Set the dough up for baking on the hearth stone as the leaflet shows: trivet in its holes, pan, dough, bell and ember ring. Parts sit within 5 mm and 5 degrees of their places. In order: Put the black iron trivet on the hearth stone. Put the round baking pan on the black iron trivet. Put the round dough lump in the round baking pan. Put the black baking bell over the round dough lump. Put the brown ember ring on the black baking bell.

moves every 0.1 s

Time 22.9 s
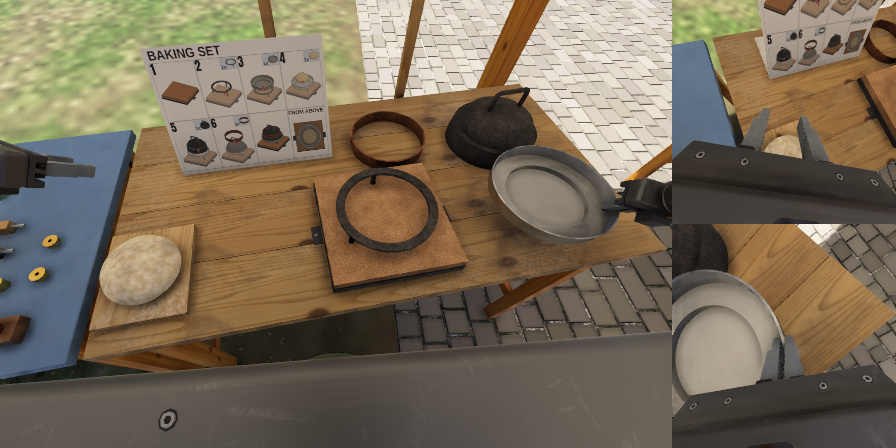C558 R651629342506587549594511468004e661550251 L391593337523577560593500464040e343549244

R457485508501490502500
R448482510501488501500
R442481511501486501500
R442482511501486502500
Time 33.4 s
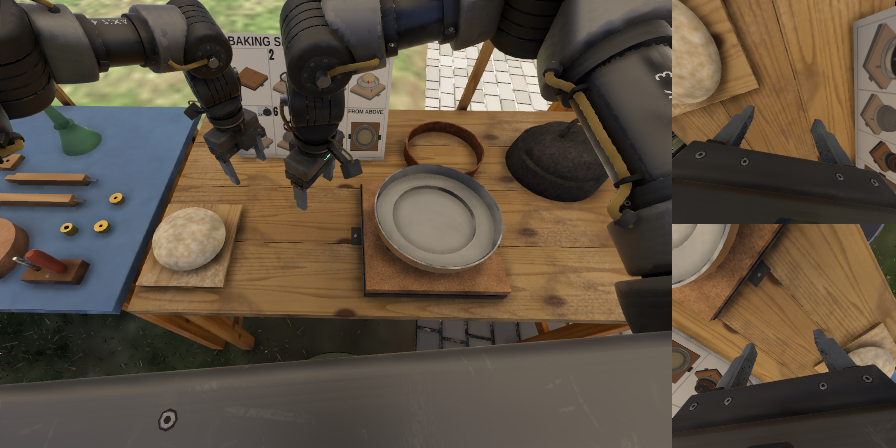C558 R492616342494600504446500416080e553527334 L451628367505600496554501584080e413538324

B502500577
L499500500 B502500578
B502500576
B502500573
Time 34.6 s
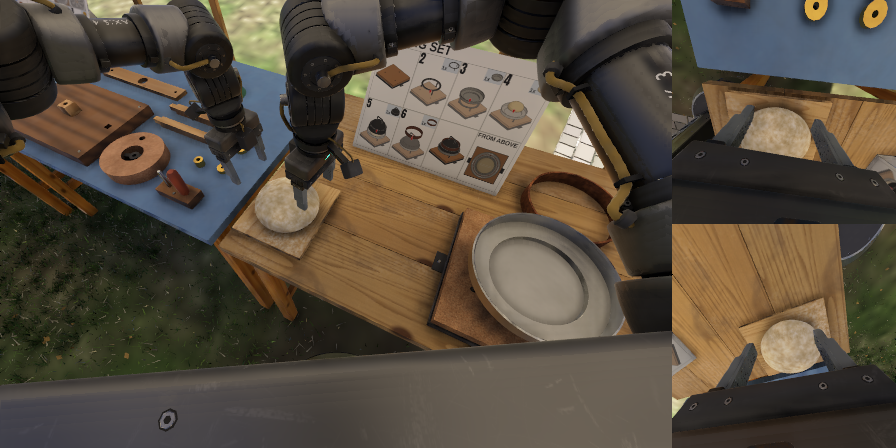C558 R492616342494600504446500416080e553527334 L451628368505600496554501584080e413538324

hold
hold
hold
hold
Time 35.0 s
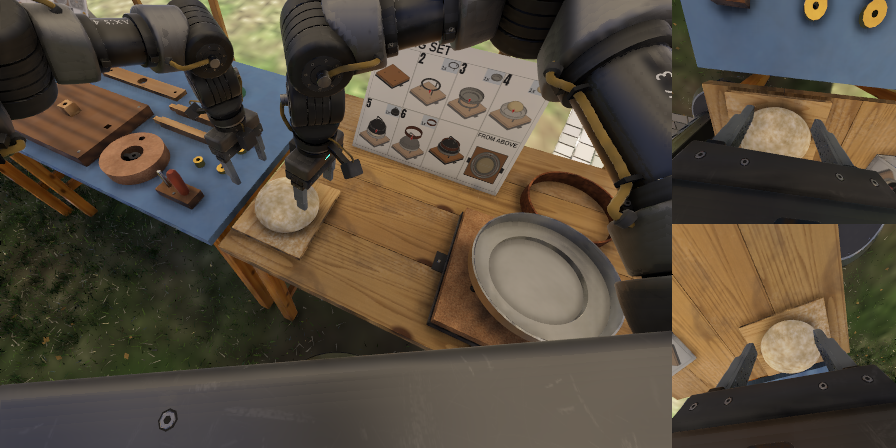C558 R492616342494600504446500416080e553527334 L451628368505600496554501584080e413538324

R500511500 L502506499
R499523500 L503514498
R498536500 L503522498
R498540501 L503525499500501500500
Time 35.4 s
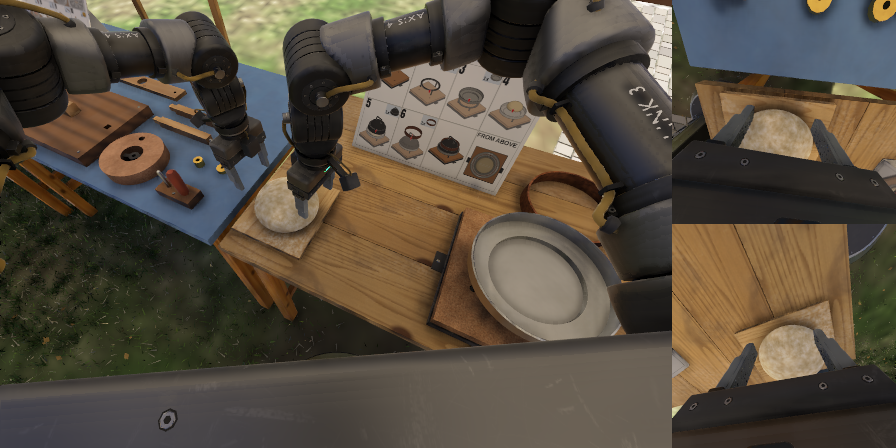C558 R491626342494600504446500416080e552533335 L452634367505600496554501584080e413541324

R498542501 L504525498
R499539501 L504522498
R498534500e494523501 L503520498
R498530501e494519500 L502520498
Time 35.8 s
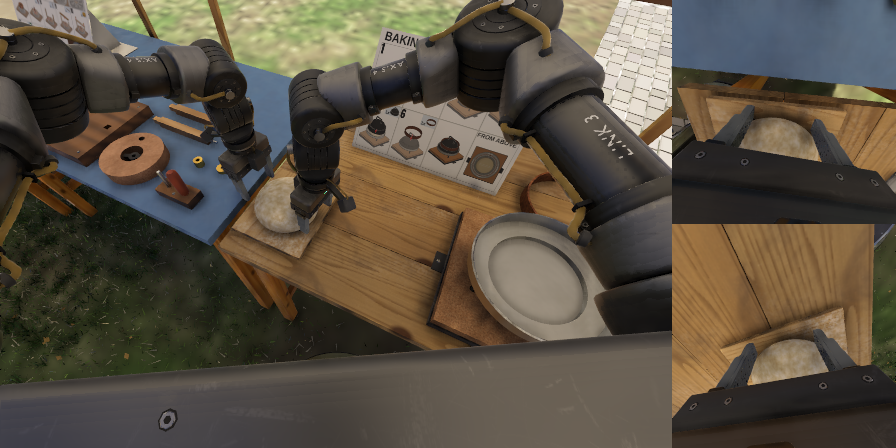C558 R490641342494600503446500416080e549544336 L453643366505600496555501584080e415548325

R497525502e494516500 L501517498
R497521502 L502513498
R495512503 L505506498
R493505504500501500494 L508503495500500499494
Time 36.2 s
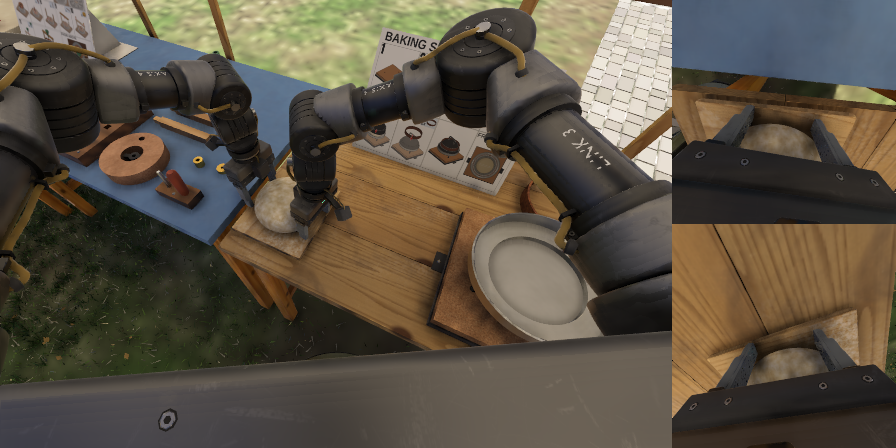C558 R489648343494600503446500416080e547550336 L454648366505600496555501584080e416551325

R492499505 L508500495
R493499504501500500487 L507500495500500500487
R492499503 L508500495
R492499505501500501491 L510500494500501499492
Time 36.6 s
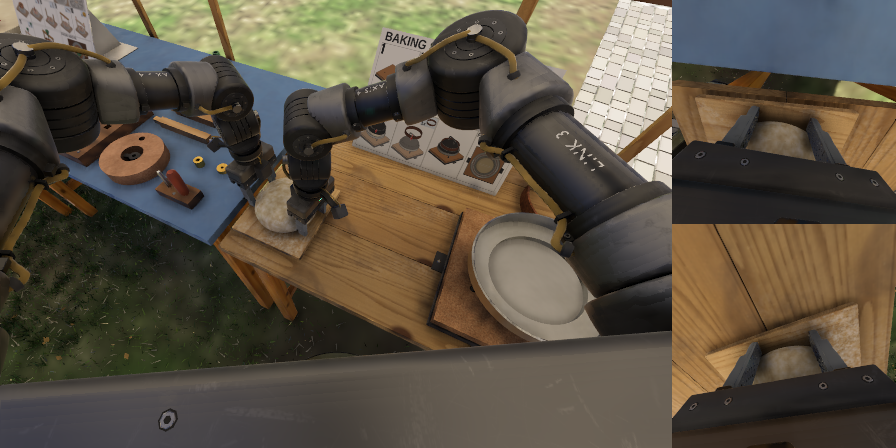C558 R488648344496600503446500416067e545550335 L455648365504600497554500584067e416551326

R492499505 L510500494
R491498505
L509500495
hold
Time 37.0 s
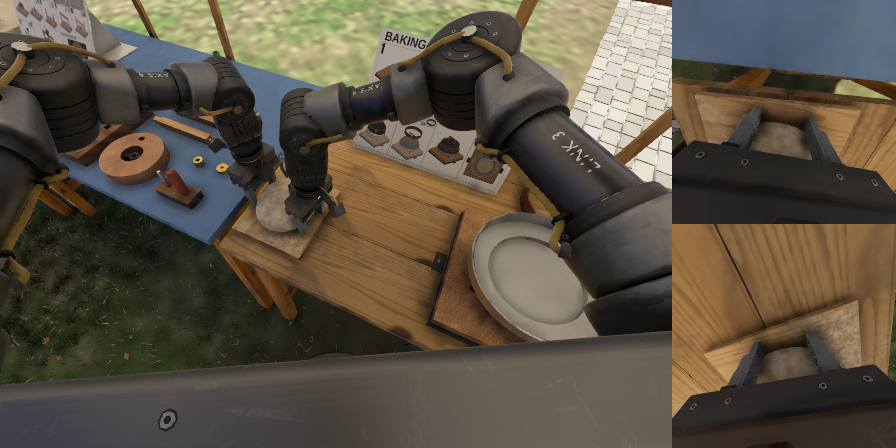C558 R487648345496600503445500416060e543550335 L456648364504600497554500584060e416551325

hold
L506499497
R496493502501500502500 L506494497
R496486502 L505487498
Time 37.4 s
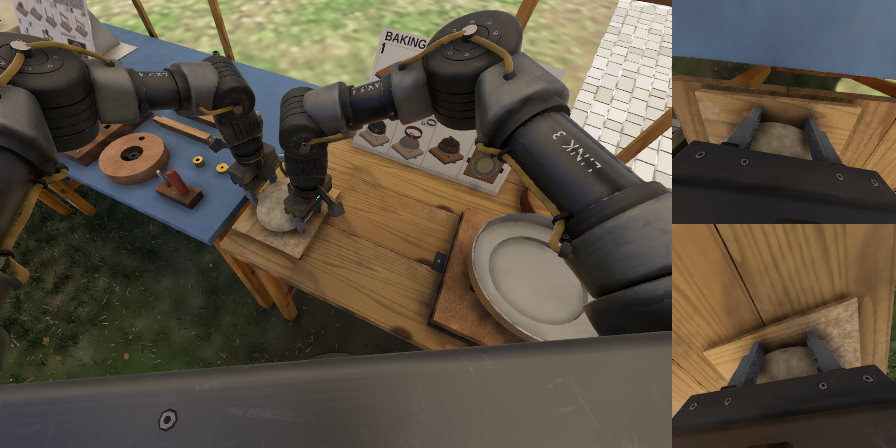C559 R487647345496600503445500416060e543550335 L457647363505600497554500584061e416551325

R497475502 L504477498
R497468501 L504469498
R497463501 L504463498499500499500
R497461500e503470498 L504461498
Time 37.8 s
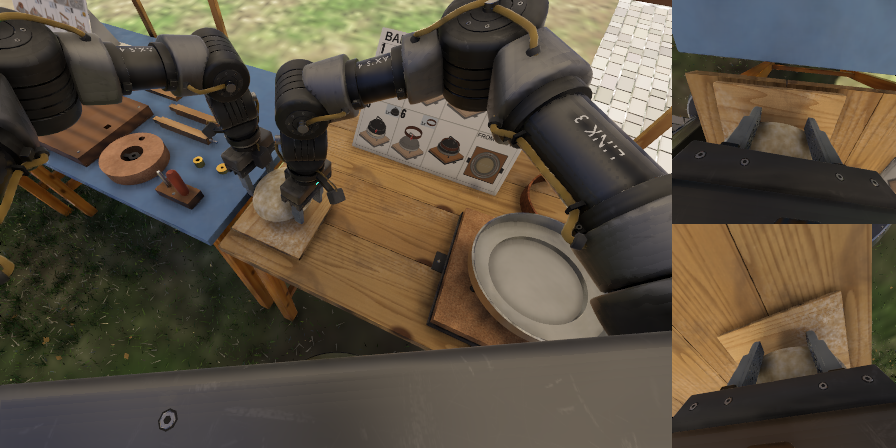C558 R486636345495600503445500416060e545543335 L457635364505600497555500584060e415545325

R497460501 L504461498e498473497
R497459501 L503461498e498471496
R497462501 L503462498e501470496
R498467500 L503468498e501472495
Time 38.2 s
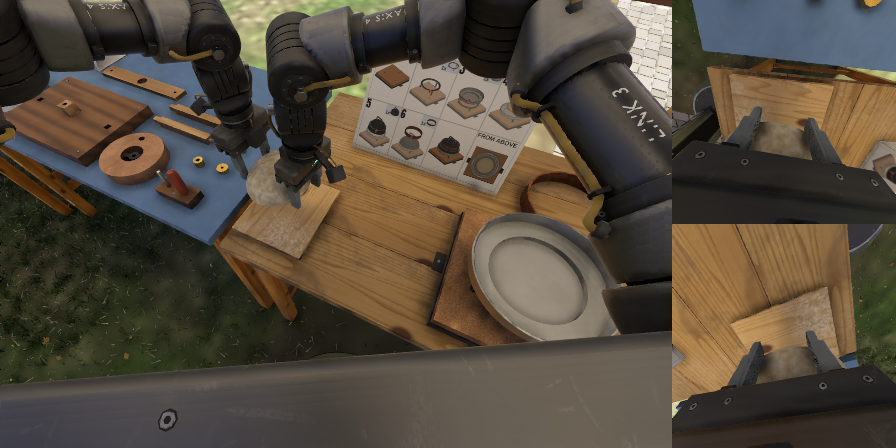C558 R486621345495600504445500416060e546532334 L457621364505600496554500584060e414534324

R498475500 L503476499e502478496
R498483501 L503483499
R498490501
hold
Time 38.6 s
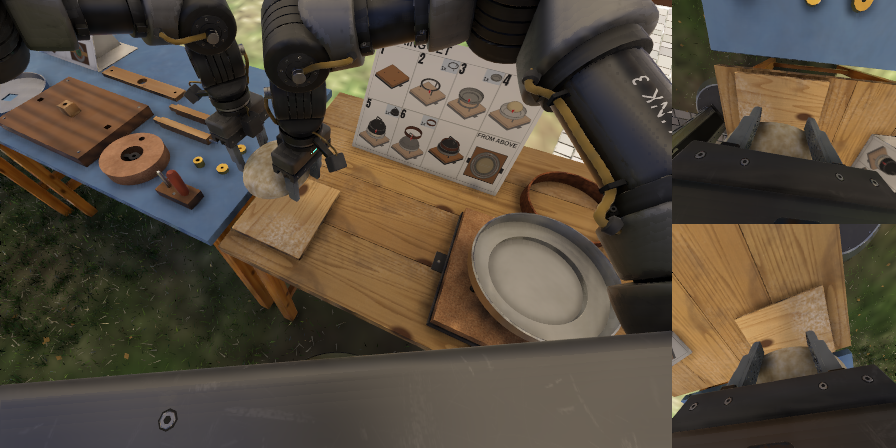C558 R486616345495600503445500416060e547528333 L457616364505600496554500584060e414528322

hold
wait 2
B500500498
B500500495
B501500492
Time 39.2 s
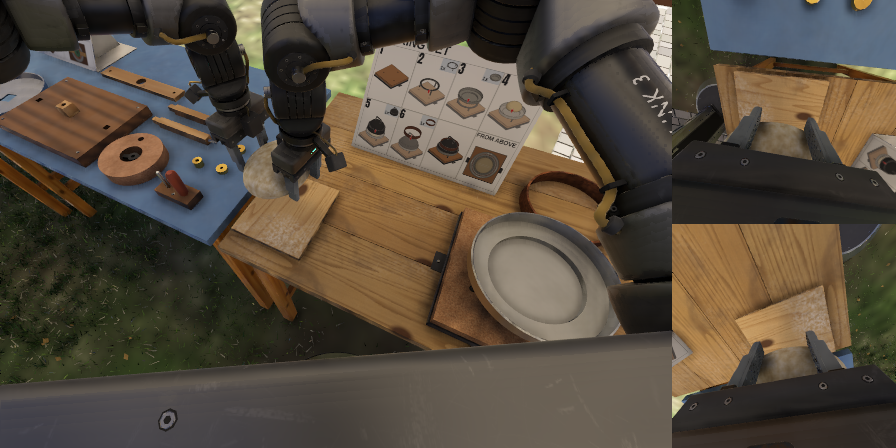C558 R486616345495600503445500416060e547527333 L457616363505600496554500584060e415528322

B501500489
B501500487
B501500485
L502497498 B502500484
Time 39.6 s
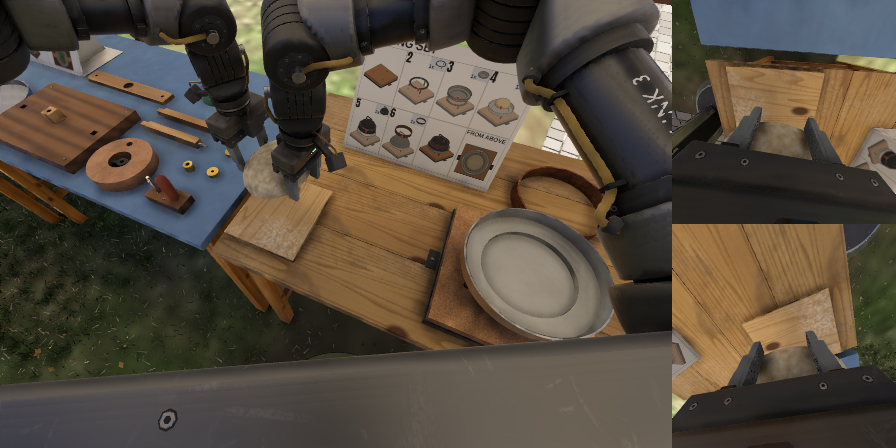C559 R486616345495600503445500416060e547527333 L457616363505600496554501584060e415528322

B502500483
B501500483
B501500483
B501500483
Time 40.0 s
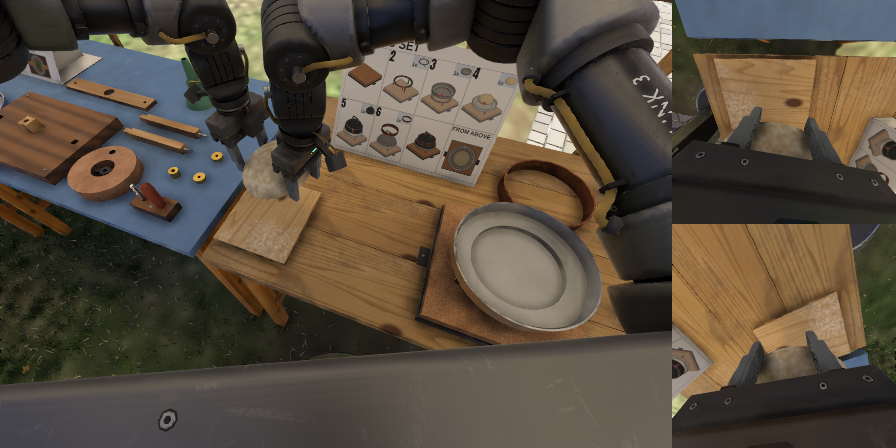C559 R486616345495600503445500416060e547527333 L457616363505600496554501584060e414528322

B502500484
B502500485
B501500487
B500500489
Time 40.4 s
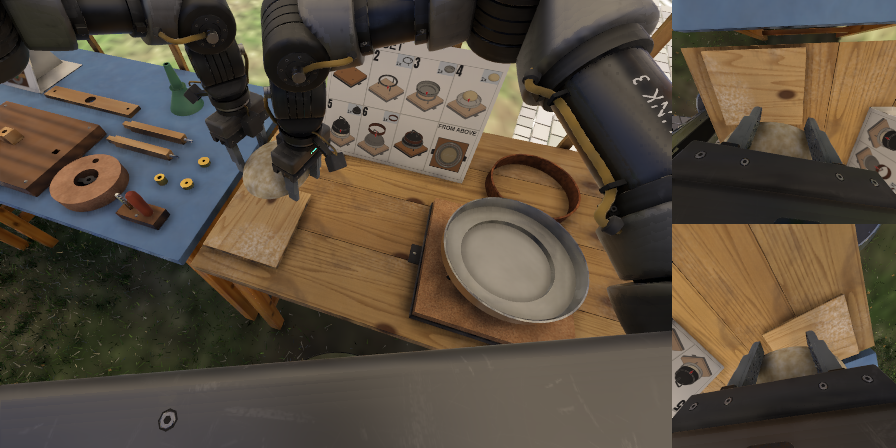C559 R486616345495600503445500416060e547527333 L457616363505600496554501584060e414528322

B501500492
B501500494
hold
B500500499
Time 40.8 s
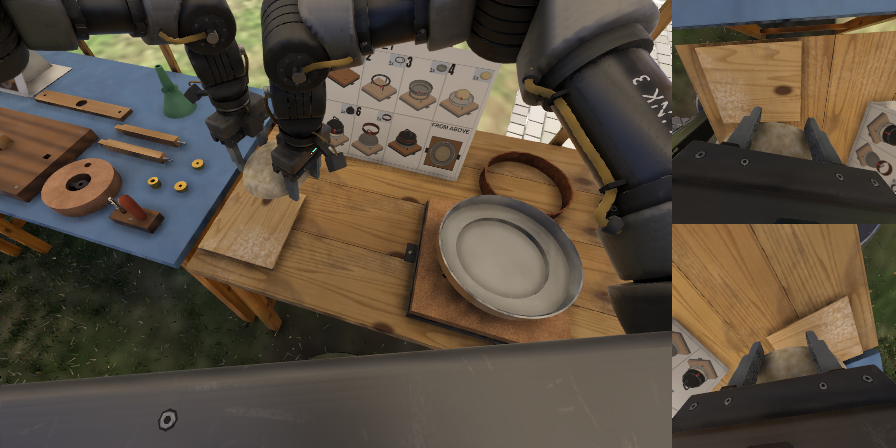C559 R486616345495600503445500416060e547527333 L457616363505600496554501584060e414528322

B500500498
B500500495
B501500491
B501500489
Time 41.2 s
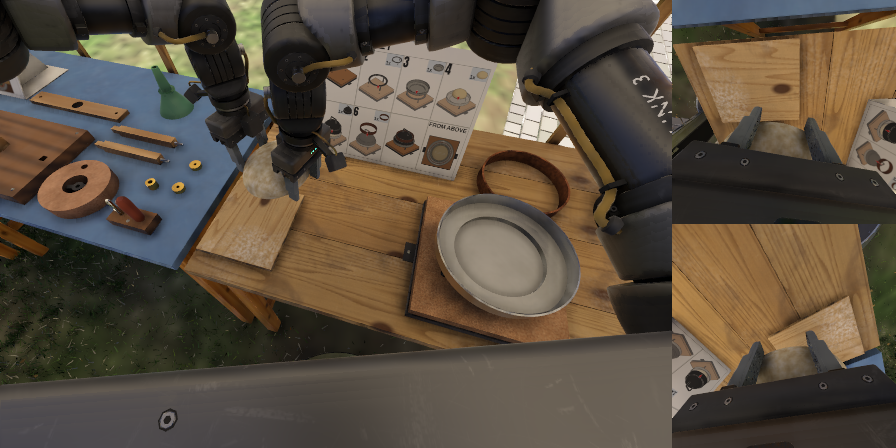C558 R486616345495600504445500416060e547527333 L457616363505600496554500584060e415528323

B501500487
B501500486
B502500484
B502500483
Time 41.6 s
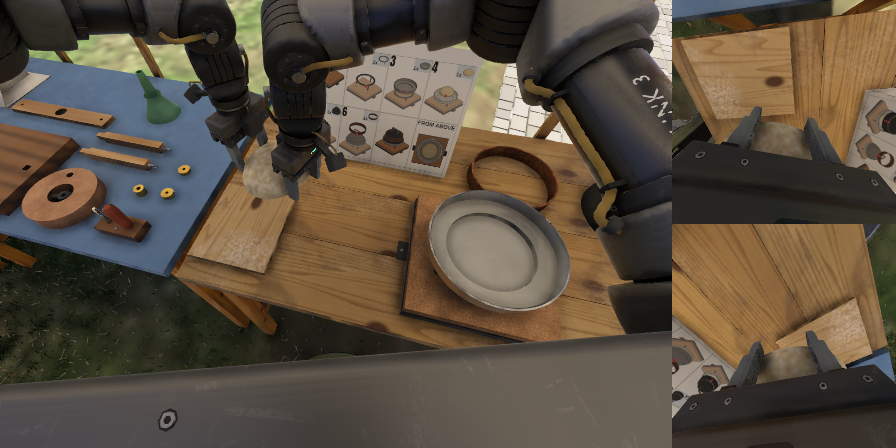C558 R486616345495600504445500416060e547527333 L457616363505600496554500584060e414528322

B501500482
B501500483
B501500483
B502500484
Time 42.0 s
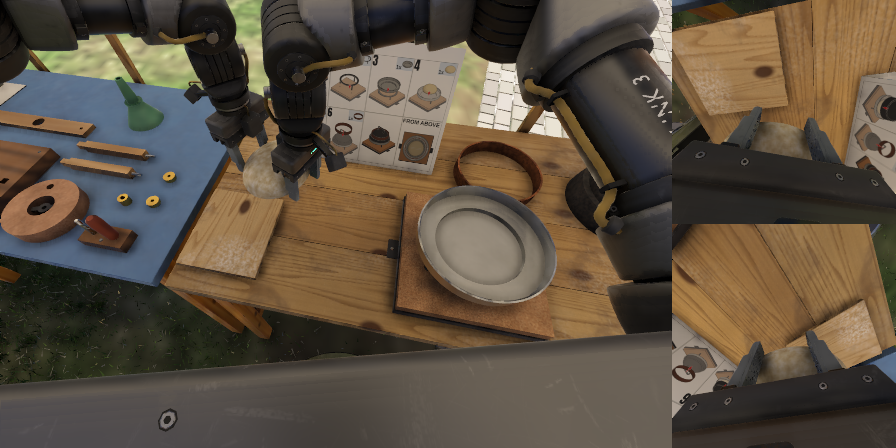C558 R486616345495600503445500416060e547527333 L457616363505600496554501584060e414528322

B501500486
B501500488
B501500490
B501500492
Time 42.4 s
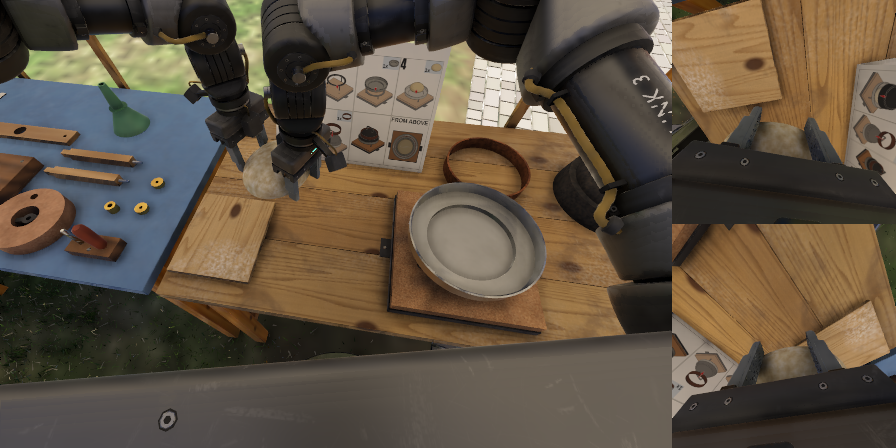C559 R486616345495600503445500416060e547527333 L457616363505600496554501584060e414528322

B500500494
hold
B500500498
L502498499 B501500497
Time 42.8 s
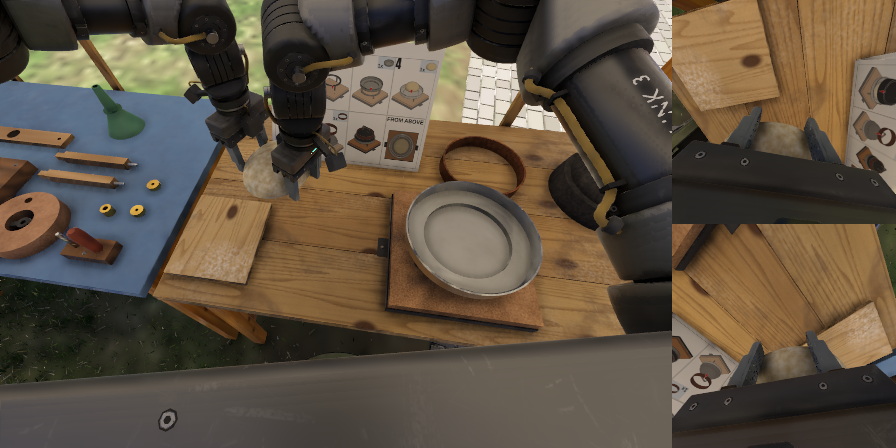C558 R486616345495600503445500416060e547527333 L457616363505600496554501584060e414528322

B501500495
B501500492
B501500489
B501500487
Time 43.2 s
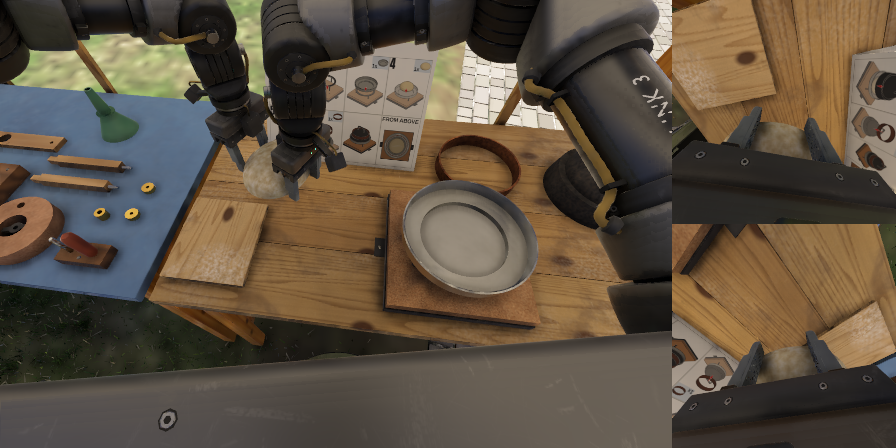C559 R486616345495600503445500416060e547527333 L457616363505600496554501584060e415528322

B501500485
B501500484
B502500483
B502500483
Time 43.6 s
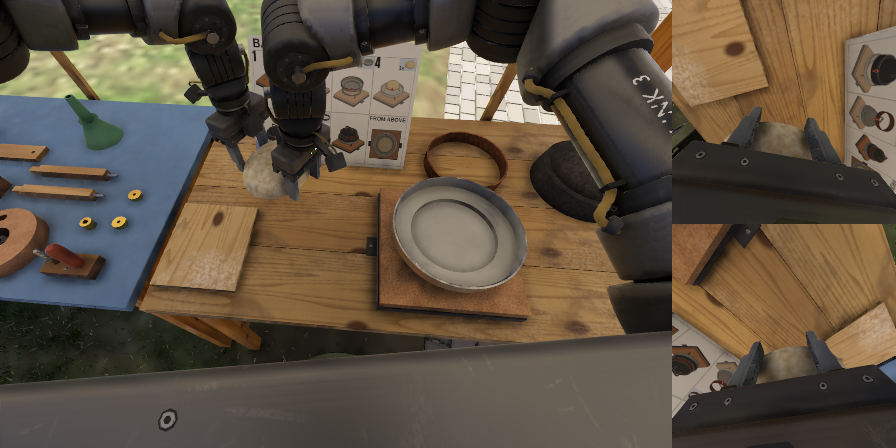C558 R486616345495600503445500416060e547527333 L457616363505600496554501584060e415528322

B501500482
B501500483
B501500484
B501500486
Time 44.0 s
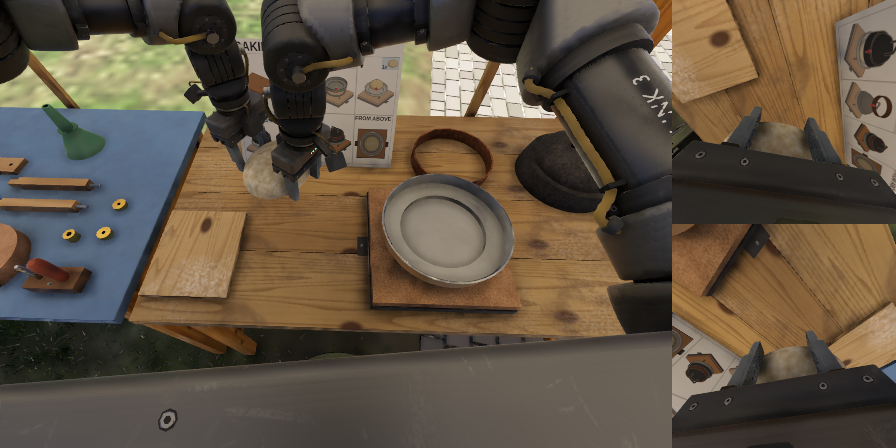C558 R486616345495600503445500416060e547527333 L457616363505600496554501584060e414528322

B501500488
B501500490
B501500492
B501500495
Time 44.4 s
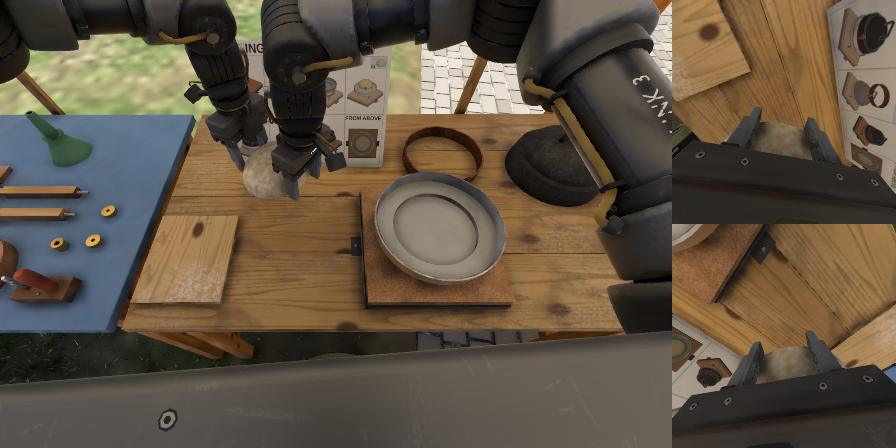C559 R486616345495600503445500416060e547527333 L457616363505600496554501584060e414528322

hold
B500500499
B500500497
B500500494
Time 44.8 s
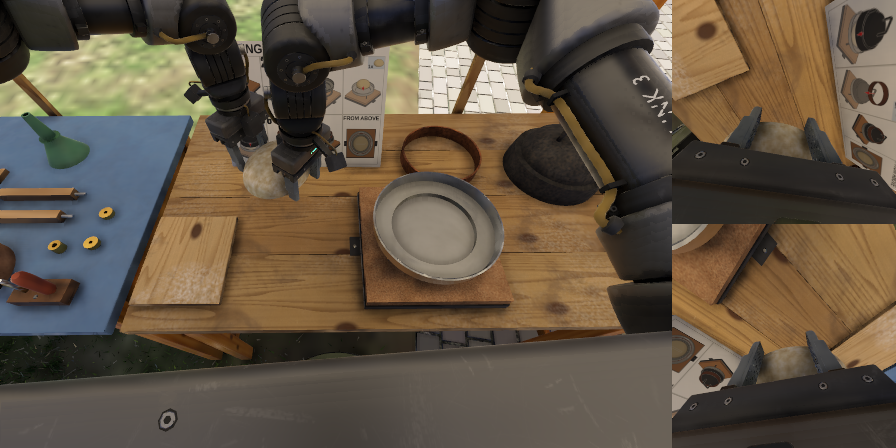C558 R486616345495600503445500416060e547527333 L457616363505600496554501584060e415528322

B501500491
B501500488
B501500486
B501500485
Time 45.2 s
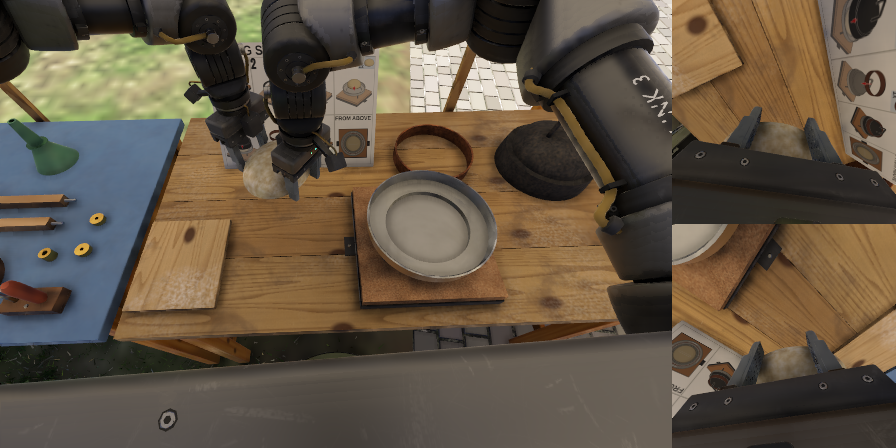C559 R486616345495600503445500416060e547527333 L457616363505600496554501584060e414528322

B502500484
B502500483
B501500483
B501500483
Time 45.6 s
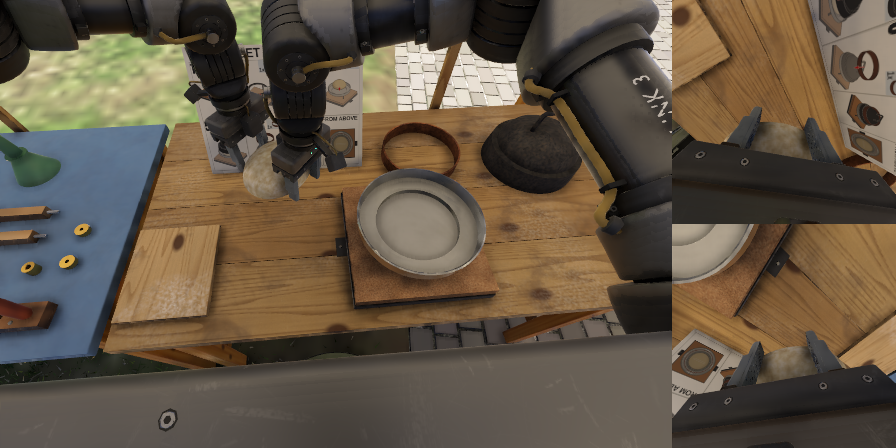C559 R486616345495600503445500416060e547527333 L457616363505600496554501584060e414528322

B502500483
B502500484
B501500486
B501500488
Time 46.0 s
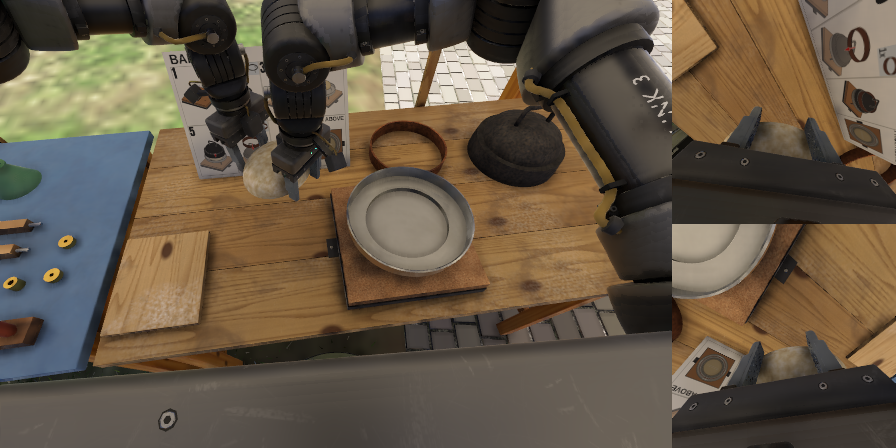C559 R486616345495600503445500416060e547527333 L457616363505600496554501584060e414528322

B501500491
B500500493
hold
B500500498
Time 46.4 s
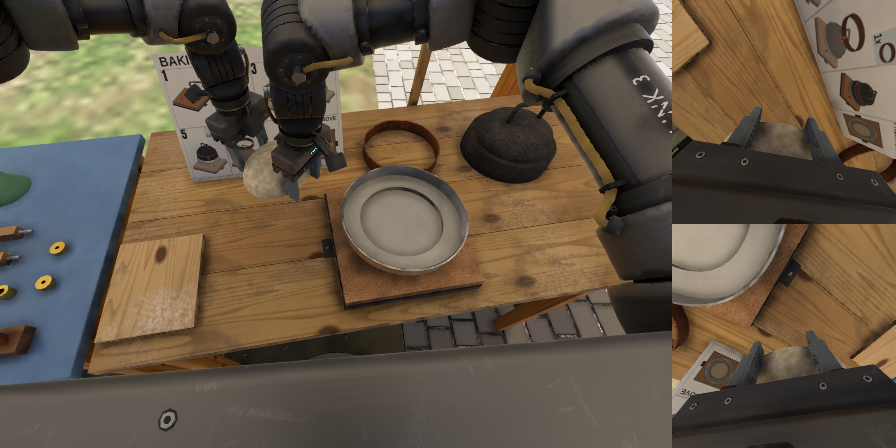C559 R486616345495600503445500416060e547527333 L457616363505600496554501584060e414528322

B501500497
B501500494
B501500490
B501500487
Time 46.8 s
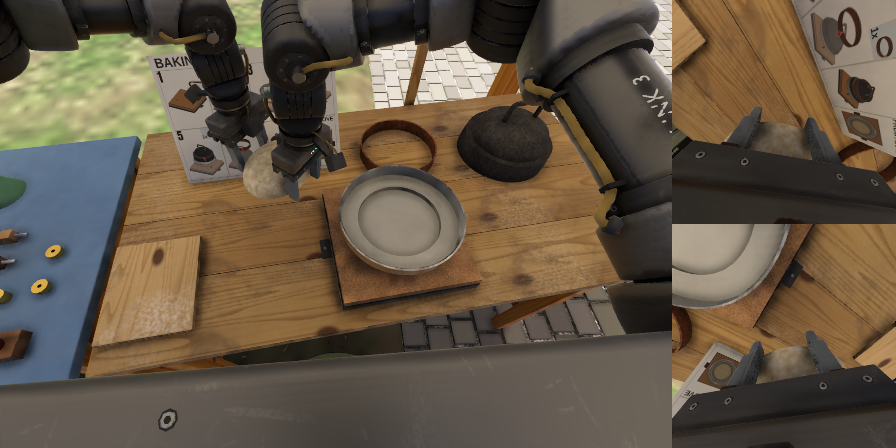C559 R486616345495600503445500416060e548527333 L457616363505600496554501584060e415528323

B501500485
B501500484
B501500484
B502500486
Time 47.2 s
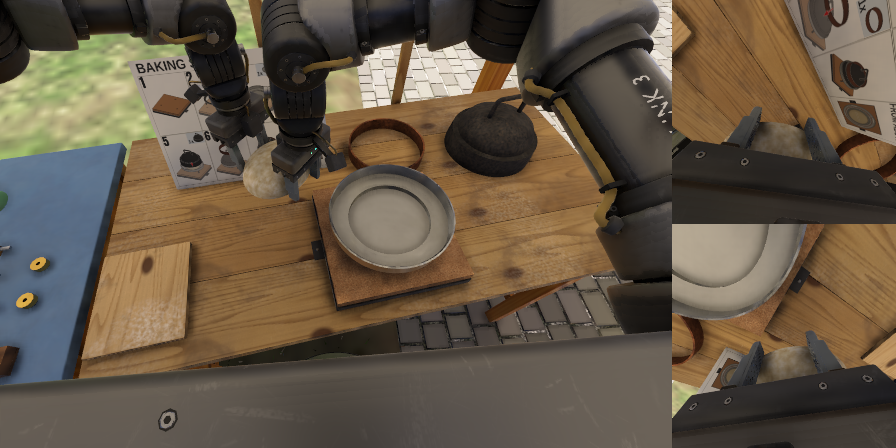C558 R486616345495600503445500416060e547527333 L457616363505600496554501584060e414528322

B501500488
B501500490
hold
B500500498
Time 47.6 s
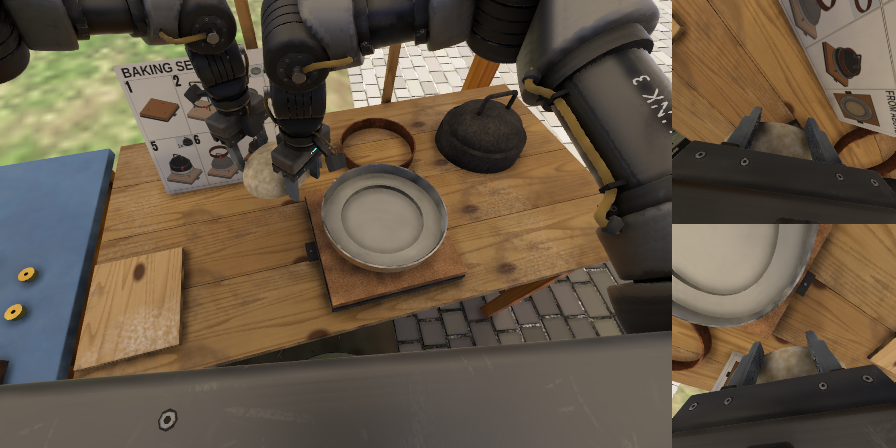C559 R486616345495600503445500416060e547527333 L457616363505600496554501584060e415528322

hold
hold
hold
R505498500500498501500 L507498496500498499500
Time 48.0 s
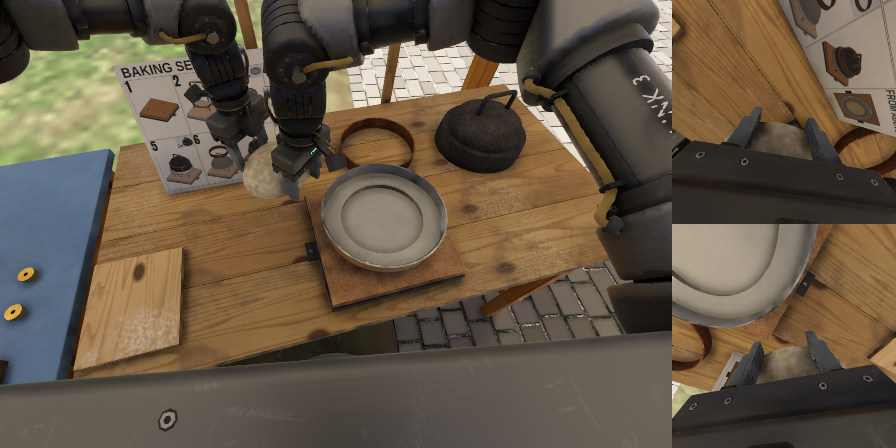C558 R486616345495600503445500416060e547527333 L457616363505600496554501584060e415528322

R512498498500496501500 L513498493500496499500
R520498497501493501500 L520498488500494500500
R527498496501491501500 L526498485500492500500
R535498495501489501500 L533498481500490499500e511498502
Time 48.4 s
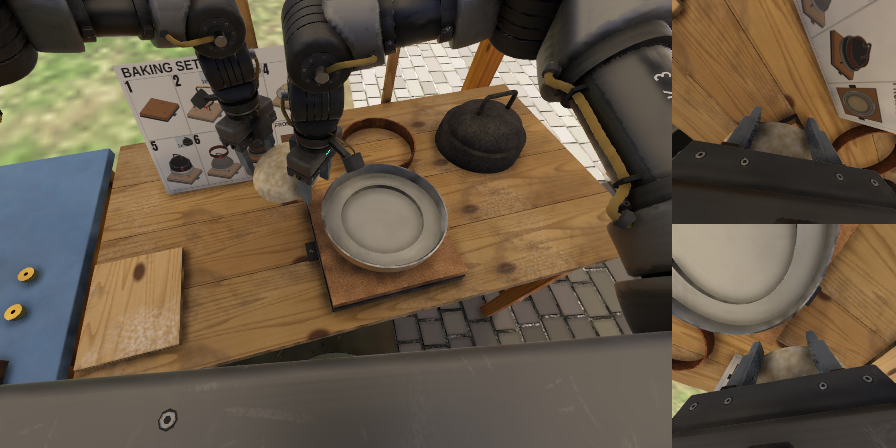C558 R493616344494600503453500412060e555527334 L463616360505600497547500588061e416528323

R540497495500488500500 L537498479500488499500e516494502
R542497495500487500500 L540498477499487499500e520496503
R542497495500487501500 L540498477499487499500e521498503
R542498495500487501500 L541499476499487499500e523503504
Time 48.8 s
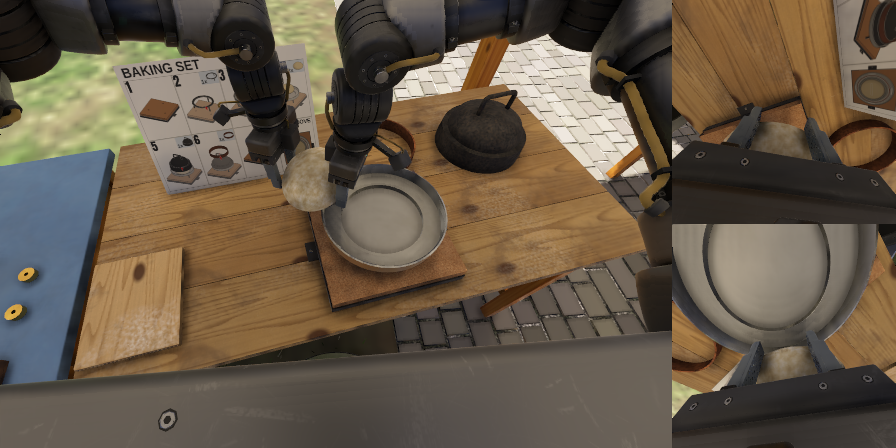C558 R510616341494600502469500405060e571525335 L477616353506600498530500595061e423527324

R541498495500487501500 L541498476500487499500e525504504
R541498495501487501500 L542498476500487499500e525503503
R540498494501487501500 L543498476500488499500e529502502
R540498494500487500500 L543498476499488499500e533496500
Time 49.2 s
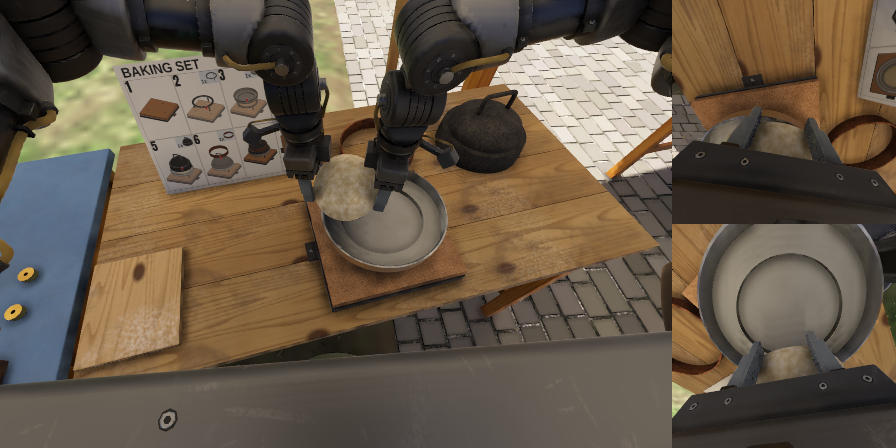C558 R526616339493600501487500401060e587524332 L492616344506600500512500599061e433528325

R539498495500487500500 L543499476499487499500e534495499
R534500496500487501500 L540501478500488499500e533497498
R528505496500489501500 L535505480500489499500
R518513497500493501500 L525513487
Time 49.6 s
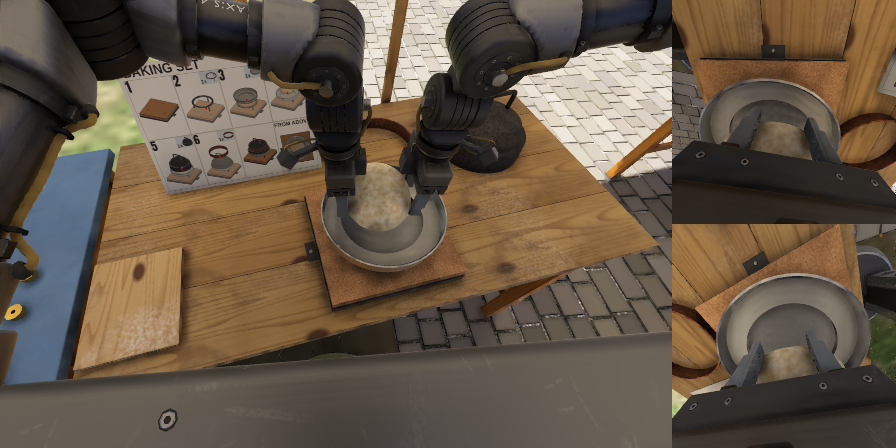C558 R541617338494600499505500400060e601525328 L506617336505600500494500600060e446528325

R509520498 L515520493500498498500
R501523499 L507523498500500498500
R498520500e497513504 L503520500
R497516499e498509503 L502516500
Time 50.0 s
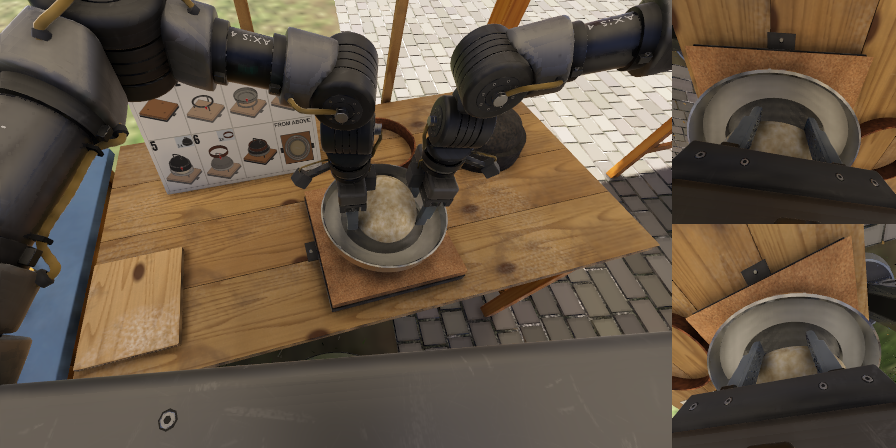C559 R544626337494600499508499400060e603531329 L510626334506600500492500600060e449534326

R498511499 L502512499
R498507498 L503506499
hold
L502499500
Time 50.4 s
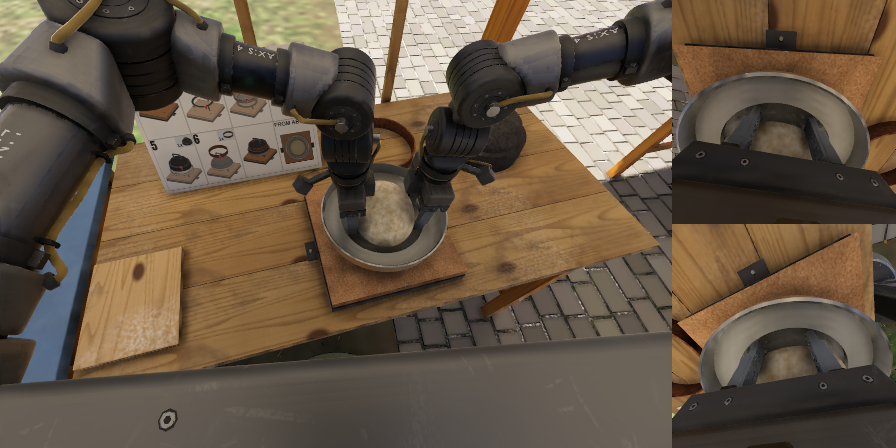C558 R544629337494600499507500400060e603533329 L510629334506600500492500600060e450537326

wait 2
R498498500 L501498499
R500498500 L499498499
R502498500 L498498500
R503498499 L497499500
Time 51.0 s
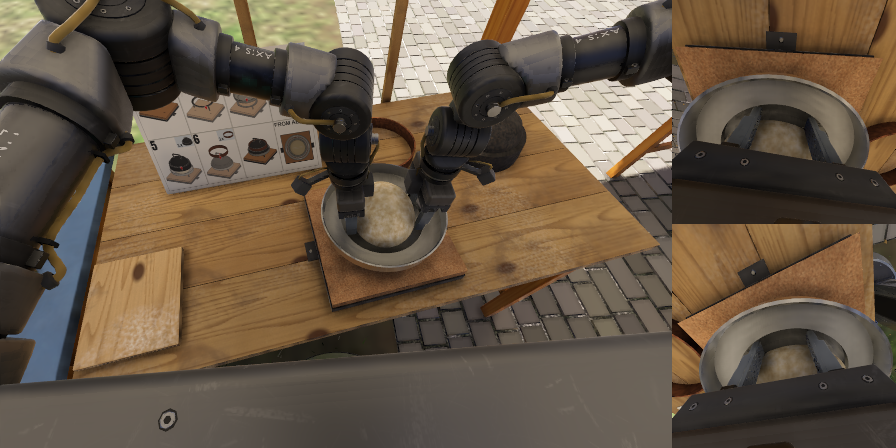C558 R545629337493600499508500400060e603533329 L509629334507600500492500600060e449537326

R504498500 L495499500
R506496500 L493497499
R508487500 L492486499
R509476501500500500484 L489475499
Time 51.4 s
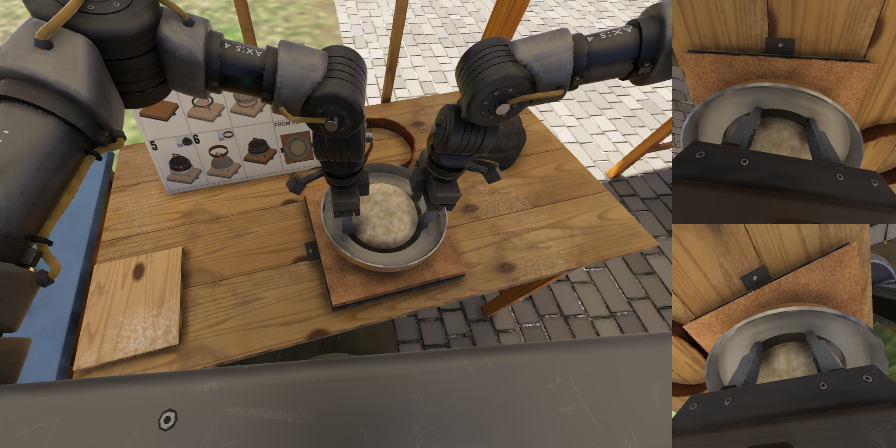C558 R547627337493600499508500400060e606532328 L507627334507600500492500600060e446536326

R512463504501500499500 L486462500500501501500
R515457509502499499500 L481458502501503501500e482466494
R522466523504498496500 L475467505503509503500
R529479537507498494500e506482491 L468481508505514504500
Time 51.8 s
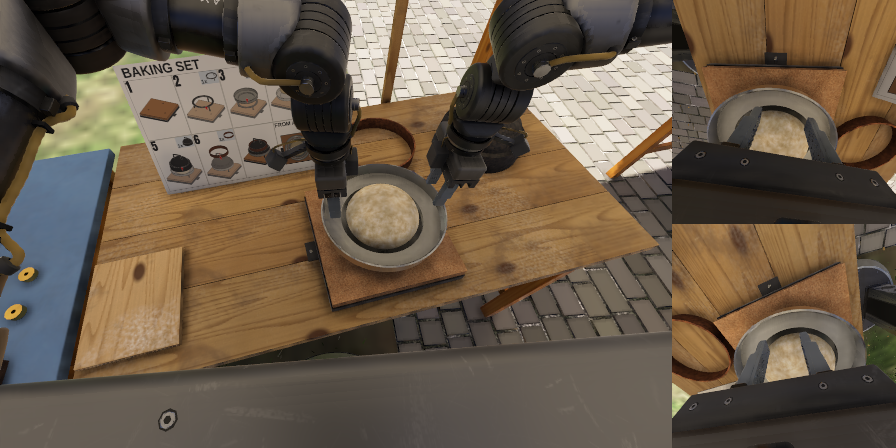C558 R553613342495600502509503400044e611523323 L500613335506600502497498600060e439525325

R534490546508498492500e501489495 L463491511506518505500
R535492549509498492500e502492496 L461493513507519505500
R535493549509498492500e499496499 L461493512507519506500
R535492548510498492500 L461493511507518506500
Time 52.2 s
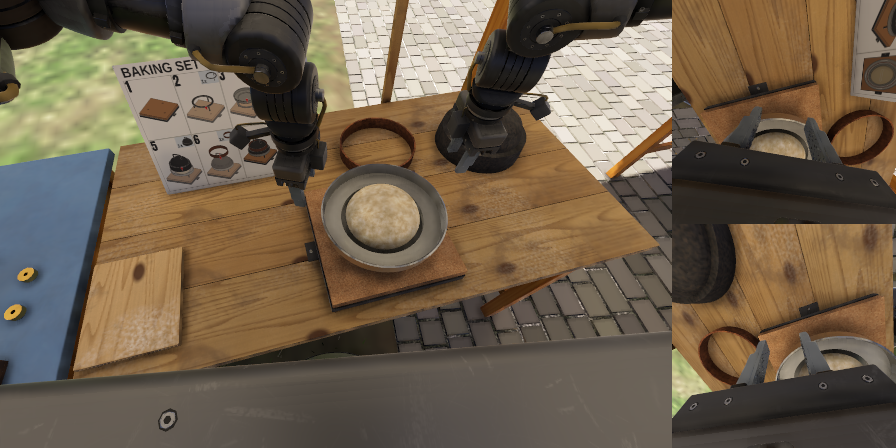C559 R566609360504599513513513402044e612519321 L485610339500599511523490597060e429518322

R535492547510498492500 L461494511507518505500
R535492548510498492500 L460493512507518505500
R534493548509498491500 L461493512507518505500
R533492548509498491500 L461493512507518506500
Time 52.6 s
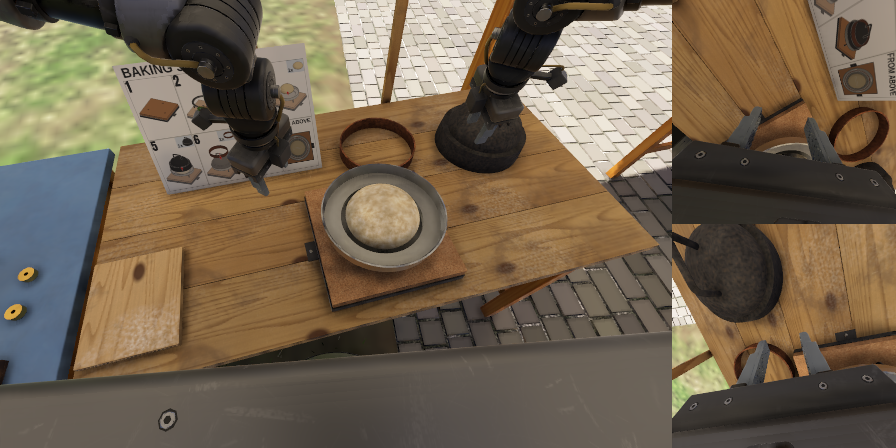C558 R578607377513596524516522404044e611519322 L472607343497598519544484588060e417515319

R534492548510497492500e493500504 L462493511507518506500e469491488
R534491548510497492500e496506504 L462493510507518506500e468492486
R533492546510498492500e497512506 L462493509507518505500e464495484
R531493543509498493500e497516507 L462493507507518505500e462498483
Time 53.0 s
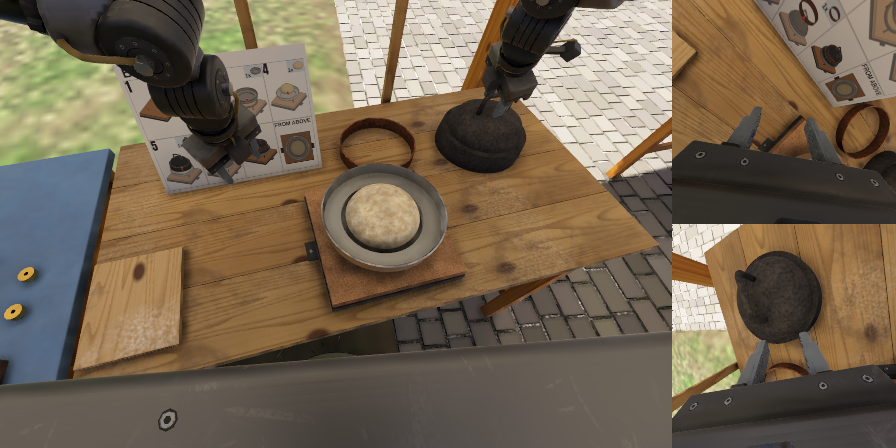C558 R593603398523590537523532408044e609522324 L454604348496595531569480570060e404512314

R526494537508498494500e498515506 L462493504507518505500e460499481
R520495530506499495500e497512505 L462493500507518505500e459501478
R514496521505499496500 L462493496508519505500e456503474
R509497513504499497500 L463493493508518505500
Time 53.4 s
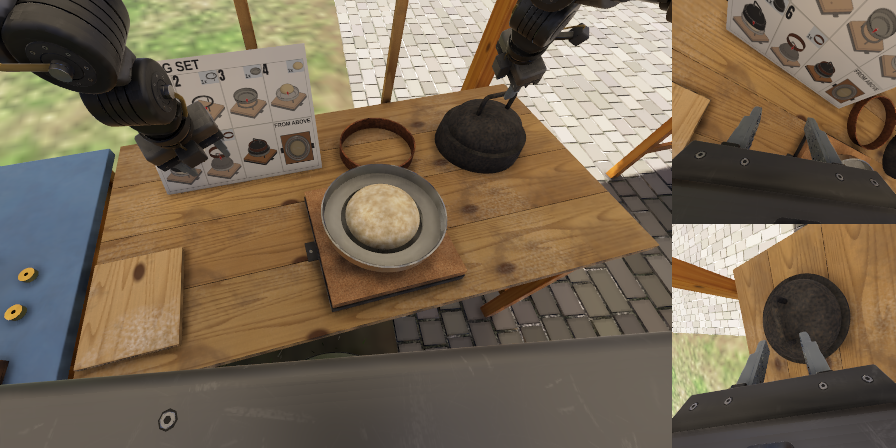C558 R602601410528585545527538411044e607526326 L439602348499591541585479548060e387513305

R504499506 L462493491507518506500
R502500502 L462493491507518506500
L463493491507518505500
L463493491507519505500
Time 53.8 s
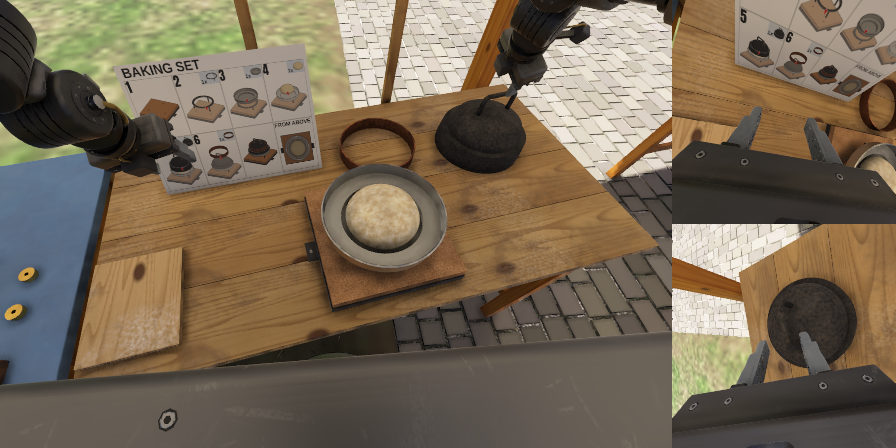C558 R603601412528584547528539412044e607527326 L425599345504587549596483523060e369517290

L463493491507519505500
R500499500 L463493491507518505500
L463493491507518505500e465525444
L463493491507518506500e470525444
